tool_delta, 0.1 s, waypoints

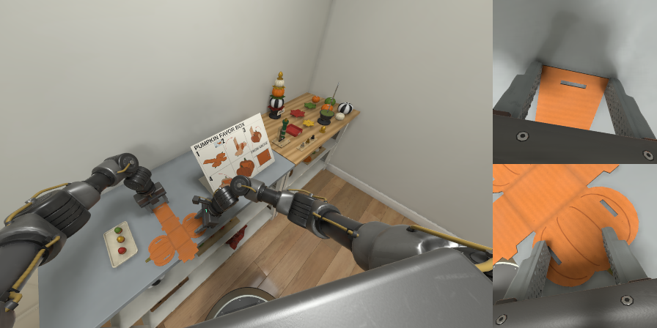R -211 692 302, -65 74 -15, -23 0 97, 54. L -417 705 396, 0 100 0, 73 0 68, 65. Base. Camera 717, 0 72 69, 100 0 0

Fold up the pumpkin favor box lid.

R497500503499500501500 L490507501500500507498 B500500499
